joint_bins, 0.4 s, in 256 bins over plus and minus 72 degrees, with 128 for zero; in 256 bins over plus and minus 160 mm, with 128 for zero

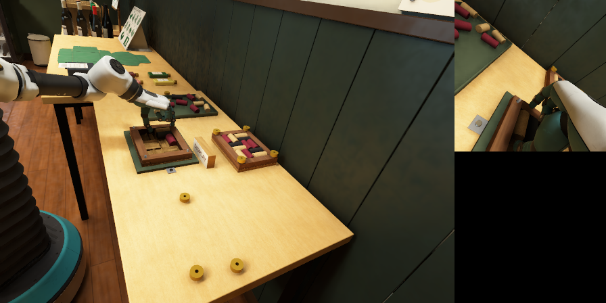R joints -20 34 93 -14 -43 69, 358 -501 45, 15 -13 -98, 75 -63 20, 39, tips 15 10 124, 15 83 125, 6 44 72, -10 41 62, -22 39 57. Torso joints 442. Base. Camera -246 -916 430, 81 24 -53, 37 -92 15

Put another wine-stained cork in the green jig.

159 123 118 150 100 106 102 128 128 128 128 128 128 128 127 129 128 128 131 128 127 129 128 128 128 128
